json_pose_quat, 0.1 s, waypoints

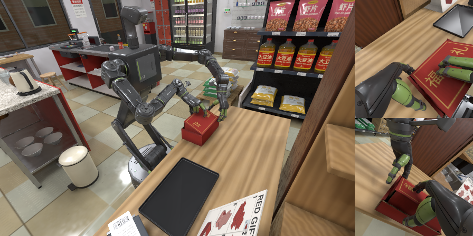R 450 27 903, 20 1 -98, 98 -4 20, 81, tips 15 1 125, 23 97 125, 6 97 125, -10 40 62, -22 40 56. L 529 101 881, -42 -22 -88, -86 40 30, 89, tips 15 6 125, 24 -99 126, 7 -99 126, -10 -41 66, -21 -39 59. Base. Camera 868 -758 1477, -49 67 -56, 83 56 -7
{"right": {"position": [0.450, 0.027, 0.903], "rotation": [0.069, 0.717, 0.690, 0.076], "gripper": 0.081, "thumb": [0.015, 0.001, 0.125], "index": [0.023, 0.097, 0.125], "middle": [0.006, 0.097, 0.125], "ring": [-0.010, 0.040, 0.062], "little": [-0.022, 0.040, 0.056]}, "left": {"position": [0.529, 0.101, 0.881], "rotation": [0.242, 0.546, -0.801, -0.025], "gripper": 0.089, "thumb": [0.015, 0.006, 0.125], "index": [0.024, -0.099, 0.126], "middle": [0.007, -0.099, 0.126], "ring": [-0.010, -0.041, 0.066], "little": [-0.021, -0.039, 0.059]}, "base": [0.000, 0.000, 0.000]}

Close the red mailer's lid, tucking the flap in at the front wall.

{"right": {"position": [0.445, 0.027, 0.894], "rotation": [0.052, 0.718, 0.691, 0.059], "gripper": 0.083, "thumb": [0.015, 0.000, 0.124], "index": [0.023, 0.098, 0.125], "middle": [0.006, 0.098, 0.125], "ring": [-0.010, 0.040, 0.064], "little": [-0.021, 0.040, 0.057]}, "left": {"position": [0.529, 0.102, 0.881], "rotation": [0.243, 0.545, -0.802, -0.026], "gripper": 0.088, "index": [0.024, -0.097, 0.126]}}
